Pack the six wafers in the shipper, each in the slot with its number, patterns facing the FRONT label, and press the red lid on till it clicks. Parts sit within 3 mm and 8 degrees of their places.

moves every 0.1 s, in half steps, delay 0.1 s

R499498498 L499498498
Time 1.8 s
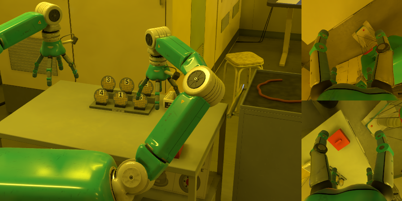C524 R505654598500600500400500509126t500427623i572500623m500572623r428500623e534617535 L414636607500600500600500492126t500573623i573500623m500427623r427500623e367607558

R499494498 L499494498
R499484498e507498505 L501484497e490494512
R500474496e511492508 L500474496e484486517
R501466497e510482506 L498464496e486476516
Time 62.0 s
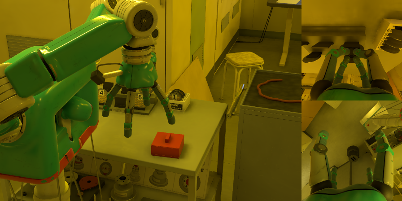C524 R490602460501600500527500596126t500427623i572500623m500572623r428500623e428578437 L491691731491597477587519545014t500513623i514500623m500486623r487500624e451600702

L499500499t500495500i495500500m500505500r506500500
Lt500495500i495500500m500505500r506500500
Lt500499500i495500500m500506500r502500499
L500496500t500500499i494500499m500501499
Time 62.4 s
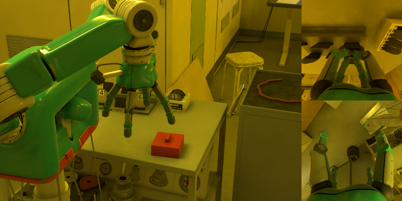C524 R490602460501600500527500596126t500427623i572500623m500572623r428500623e428578437 L491692731491597477587519545004t500508624i510500624m500491624r492500624e451600702

L500486503t500495498i495500498m500505497r507500497
L504468507t500490495i490500494m500511493r514500493
L513446507t500487493i485500490m500517490r519500489
L525432503503500500500t500487492i483500489m500518489r519500488
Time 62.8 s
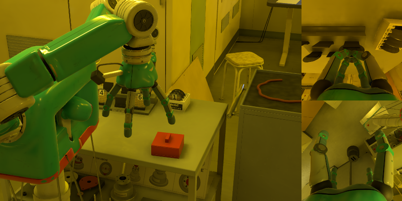C524 R490602460501600500527500596126t500427623i572500623m500572623r428500623e428578437 L491689732491597477587519545002t500507624i508500624m500492624r492500624e451599702

L554446483508502497500
L578468462514504494500t500488493i485500490
L586486451518504493500
L586494448520506492500
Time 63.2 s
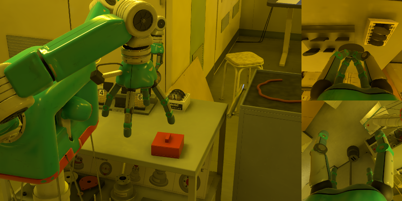C524 R489602460501600500527500596126t500427623i572500623m500572623r428500623e428578437 L503678728493598483588514545000t500507623i507500623m500493623r493500624e450597701

L582502449518506490500
L574508455516504493500
L551514469510502496500
L528516483
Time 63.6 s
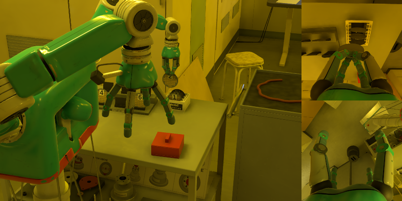C524 R490602460501600500527500596126t500427623i572500623m500572623r428500623e428578437 L521679717498600497591503542000t500507623i507500623m500493623r493500624e456601701

L510510493501500499500
hold
hold
hold
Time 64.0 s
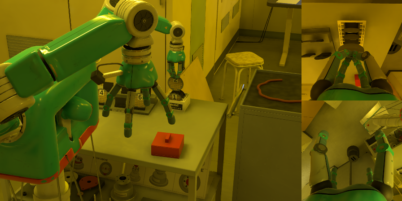C524 R490602460501600500527500596126t500427623i572500623m500572623r428500623e428578437 L525682715499600499591501542000t500506623i507500623m500493623r493500624e459603701

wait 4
L499498501
hold
hold
Li484501490m499516490r518501489
L500502500
L500510500
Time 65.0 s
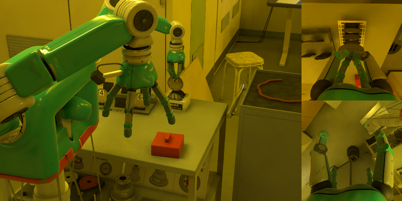C524 R490602460501600500527500596126t500427623i572500623m500572623r428500623e428578437 L525682715499600499591501542000t500506623i507500623m500493623r493500624e459603701

L500522500
L500534500
L500542500499502499500
L500542500
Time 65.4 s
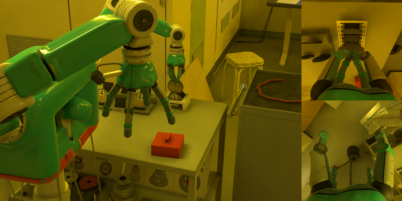C524 R490602460501600500527500596126t500427623i572500623m500572623r428500623e428578437 L525687715499600499591501542000t500506623i507500623m500493623r493500624e460605701

L499538499500500500500
L499534499
L500528500t500494497i492501496m499508496r510501495
L500520500t500501500i499500500m500501500r501500500
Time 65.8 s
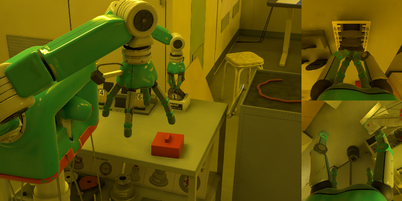C524 R490602460501600500527500596126t500427623i572500623m500572623r428500623e428578437 L525696715499600499591501542000t500506623i507500623m500493623r493500624e463609701

L499512501t500501500i501500500m500499500r499500500
Lt500502499i502500499m500497499r498500499
Lt500503499i503500499m500497499r497500499
L499498499t500505499i505500499m500495499r494500499
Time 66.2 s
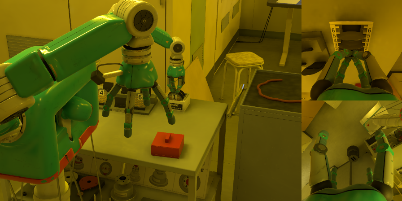C524 R490602460501600500527500596126t500427623i572500623m500572623r428500623e428578437 L525700715499600499591501542005t500509624i509500623m500491624r491500624e464610701

Li505500500m500496500
Lt500502500i502500500m500498500r497500499
Li501500501m500498501r499500500
L499496501
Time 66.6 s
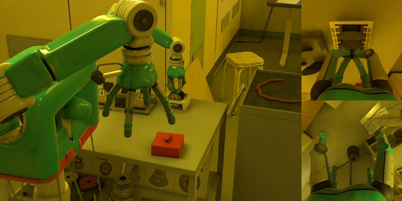C524 R490602460501600500527500596126t500427623i572500623m500572623r428500623e428578437 L525700715499600499591501542012t500513623i513500622m500488622r487500623e464610701

L499484501
L496470501t500503500i503500500m500495501r497500500
L476456501497500500500i503500500m500497500
L453452504
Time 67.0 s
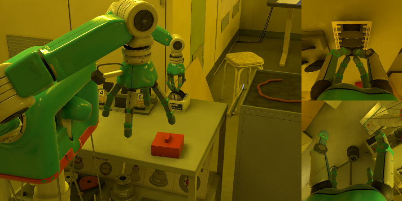C524 R490602460500600500527500596126t500427623i572500623m500572623r428500623e428578437 L524696715499600499591501542016t500515623i514500623m500485623r486500623e463609701

L426464508496498501500
L405480513493498504500
L398490514492498503500e442456493
L400494512492498503500
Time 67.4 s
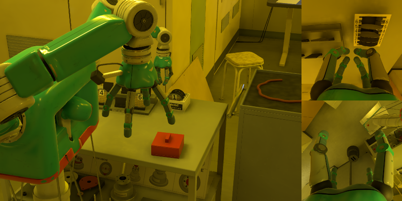C524 R490602460500600500527500596126t500427623i572500623m500572623r428500623e428578437 L507689717498600495590504543019t500516623i516500623m500484623r484500623e452597700

L400496512492498503500
L395496514492498506500
L398496514490498504500
L400498512490498504500
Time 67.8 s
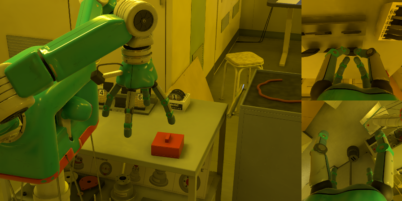C524 R490602460500600500527500596126t500427623i572500623m500572623r428500623e428578437 L484688720495599488589509544019t500516623i516500623m500484623r484500623e441589698

L400498512490498504500
L398496514493498504500e456488490
L398498514493498504500
L398502511493498504500
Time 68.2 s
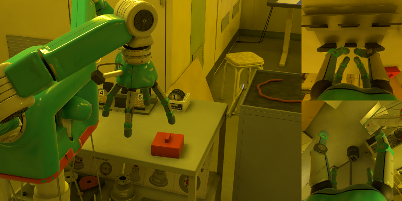C524 R490602460500600500527500596126t500427623i572500623m500572623r428500623e428578437 L462688723493598482588515545019t500516623i516500623m500484623r484500623e431585695

L405504510493498504500
L417508507494498503500e487498496
L439512504e507498499
L465512501499500501500e516498501
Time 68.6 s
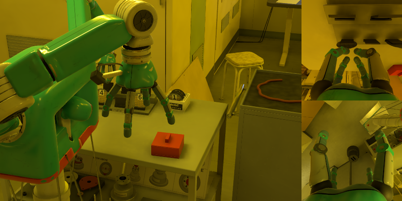C524 R489602460501600500527500596126t500427623i572500623m500572623r428500623e428578437 L442690725491597477587519545019t500516623i516500623m500484623r484500623e425584694

L484506501e511500503
hold
hold
hold
hold
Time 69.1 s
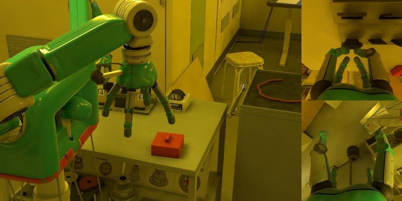C524 R489602460501600500527500596126t500427623i572500623m500572623r428500623e428578437 L439691725491597477587519545019t500516623i516500623m500484623r484500623e427584694

hold
L501500499
hold
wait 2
L499504499
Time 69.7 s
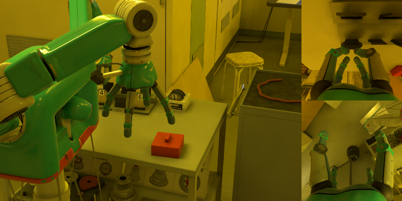C524 R490602460501600500527500596126t500427623i572500623m500572623r428500623e428578437 L439691725491597477587519545019t500516623i516500623m500484623r484500623e428584694

L499512496e513504504
L497522494e521508507
L497528494501500499500t500496500i495500500m500504500r504500500e518512510
L497524494m500505500
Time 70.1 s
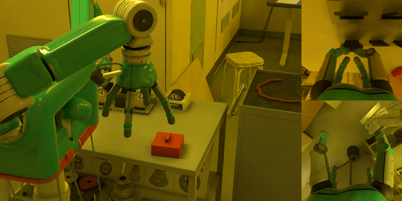C524 R490602460501600500527500596126t500427623i572500623m500572623r428500623e428578437 L439695724491597477587519545019t500516623i516500623m500484623r484500623e430585695

L499516496t500496500i494500500m500505500r505500500
L499508499t500496500i494500500m500505500r505500500
Lt500496500i494500500m500505500r505500500
Lt500496500i494500499m500505500r505500500
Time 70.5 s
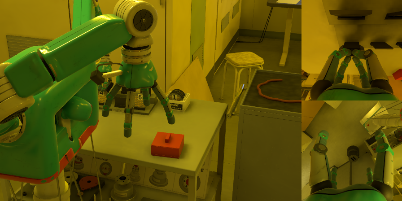C524 R490602460501600500527500596126t500427623i572500623m500572623r428500623e428578437 L439699723491597477587519545008t500511623i510500624m500489623r489500623e432587697

Lt500496500m500506500r505500500
L500496500t500495500i499500499m500501499r501500499
L500488503t500497498i493500496m500506496r505500497
L500474506t500494495i487500492m500512492r512500493
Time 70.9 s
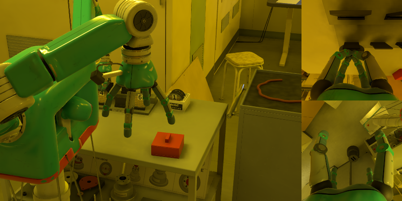C524 R490602460501600500527500596126t500427623i572500623m500572623r428500623e428578437 L439698723491597477587518545003t500508624i508500624m500491624r491500624e432587696

L501456510t500490493i481500489m500518489r517500490
L507442513i482500489r517500490
L524432516
L545430514501500499500
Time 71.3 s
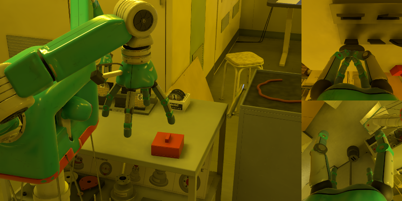C524 R489602460501600500527500596126t500427623i572500623m500572623r428500623e428578437 L441688726491597477587518545001t500507622i506500623m500493623r493500623e429583693

L571446506506502497500
L592468499506502497500
L600484496506502497500
L602492495508502497500
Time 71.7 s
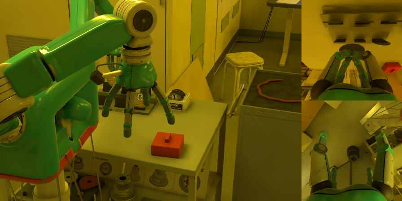C524 R489602460501600500527500596126t500427623i572500623m500572623r428500623e428578437 L458678727493598481588515545001t500507622i506500623m500493623r493500623e432578690

L602494492510502496500
L603496490508502494500
L602496492508502494500
L603498493510502496500
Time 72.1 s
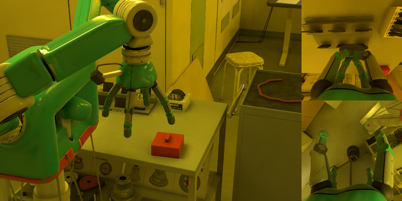C524 R489602460501600500527500596126t500427623i572500623m500572623r428500623e428578437 L481678725495599488589510544001t500507622i506500623m500493623r493500623e440580692

L602498492508502497500e534534520
L602496492507502496500
L603496493508502494500
L600500493508502497500
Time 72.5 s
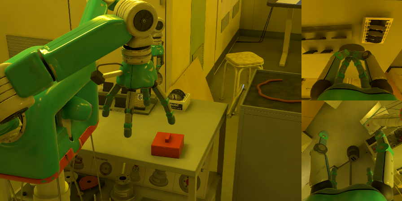C524 R490602460501600500527500596126t500427623i572500623m500572623r428500623e428578437 L504678723498600494590504543001t500507622i506500623m500493623r493500623e448587696

L595504493506502497500
L585508495506502497500
L558512496
L534512497
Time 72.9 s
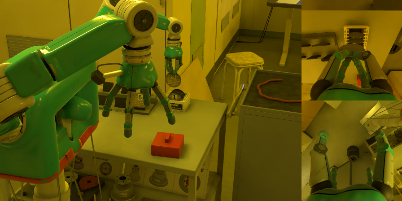C524 R490602460501600500527500596126t500427623i572500623m500572623r428500623e428578437 L524680721499600499591501542001t500507622i506500623m500493623r493500623e458601700

L514506497501500499500
hold
L499498501501500499500
hold
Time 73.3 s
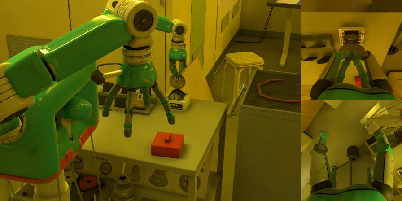C524 R490602460501600500527500596126t500427623i572500623m500572623r428500623e428578437 L527681721500600500591500542001t500507622i506500623m500493623r493500623e461606701

hold
L497506500t500490494m501516491r515500491
L497516500500502500500
L500530500
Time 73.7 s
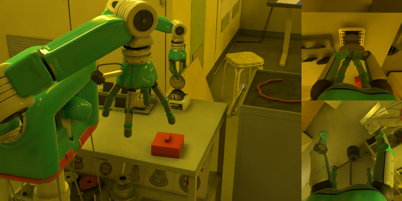C524 R490602460501600500527500596126t500427623i572500623m500572623r428500623e428578437 L527683721500600500591500542001t500507622i506500623m500493623r493500623e461606701

L500542500503502500500
L500546500m501516490
L499542499
L499536501m501516490
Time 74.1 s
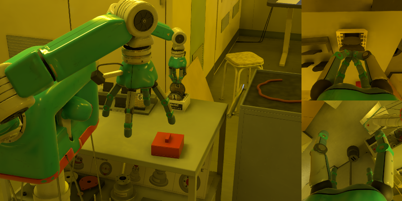C524 R490602460501600500527500596126t500427623i572500623m500572623r428500623e428578437 L527692721500600501591500540000t500507622i506500623m500493623r493500623e462610702

L499532501t500493496i487500493m501512493r512500493
L500526500t500497499i495500498m500504498r504500498
L497518500t500501500i501500500m500499500r499500500
L497508500t500502500i502500500m500498500r498500500
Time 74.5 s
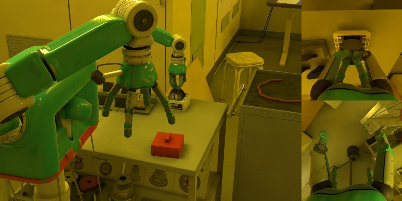C524 R490602460501600500527500596126t500427623i572500623m500572623r428500623e428578437 L527699721500600501591500540002t500508623i507500624m500492623r492500623e464614702

Lt500503499i503500499m500497499r497500499
Lt500503499i503500499m500497499r497500499
Lt500503500m500497500r497500500
Lt500501500
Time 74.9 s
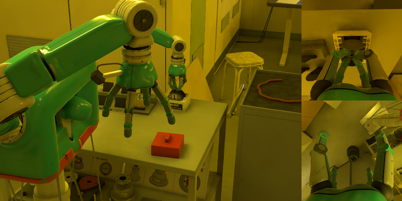C524 R490602460501600500527500596126t500427623i572500623m500572623r428500623e428578437 L527700721500600501591500540009t500511622i510500623m500489623r489500622e464615702

Lm500499500
Lt500499500
hold
hold
L497480500
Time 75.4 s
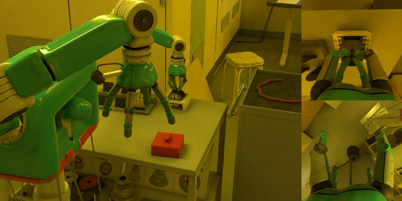C524 R490602460501600500527500596126t500427623i572500623m500572623r428500623e428578437 L527700721500600501591500540010t500511622i511500623m500488623r489500622e464615702

L494464500t500504500i505500500m500495500r496500500
L475454494496498501500
L449452489492498503500t500504501
L422464484487496504500r498500501
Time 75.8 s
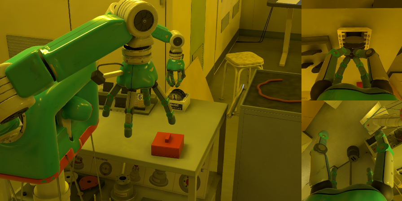C524 R490602460500600500527500596126t500427623i572500623m500572623r428500623e428578437 L523692720499600499591501541016t500514622i515500623m500485623r486500622e462610702

L405482479482496507500
L397494479480494508500t500501500
L397498479480494508500
L402502479482496507500
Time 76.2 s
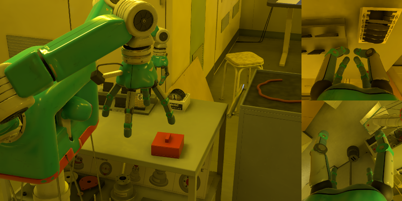C524 R490602460500600500527500596126t500427623i572500623m500572623r428500623e428578437 L502689716494599486589511544019t500516623i516500623m500484623r484500623e454594698

L414508479486496506500e473474490
L438512483490496504500
L465514487
L484510496
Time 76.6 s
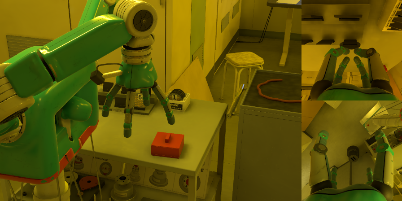C524 R489602460501600500527500596126t500427623i572500623m500572623r428500623e428578437 L486691712492597477587518545020t500516623i516500623m500483623r484500623e449587696

hold
hold
hold
L499504499
L499512496
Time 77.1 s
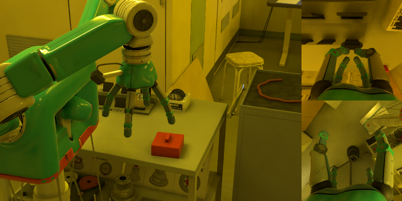C524 R490602460501600500527500596126t500427623i572500623m500572623r428500623e428578437 L485692711491597477587518545020t500516623i516500623m500483623r484500623e448587696

L497522494
L497528494t500496500i496500500m500503500r505500499
L497524494m500504500
L499516496t500495500i495500500r505500500
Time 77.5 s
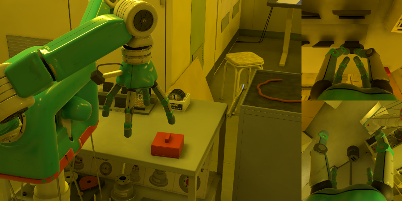C524 R490602460501600500527500596126t500427623i572500623m500572623r428500623e428578437 L484698710491597477587519545017t500515623i515500623m500484623r486500623e450590697

L499506499t500495500i495500500m500504500r504500500
Lt500495500i495500500m500504500r504500500
Lt500495500i495500500m500504500r505500500
Lt500495500i495500500m500505500r505500500
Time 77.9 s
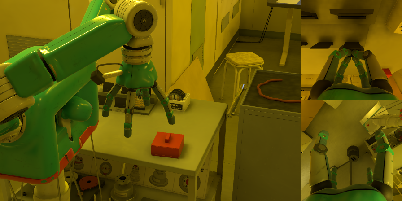C524 R490602460501600500527500596126t500427623i572500623m500572623r428500623e428578437 L484699710491597477587519545007t500509623i509500623m500489623r491500623e450591698

Lt500501500i494500500m500505500r500500499
L500488503t500501499i499500499m500503500r499500499
L500478506t500494496i492500495m500506496r509500495
L503462508t500489494i486500491m500512492r515500492
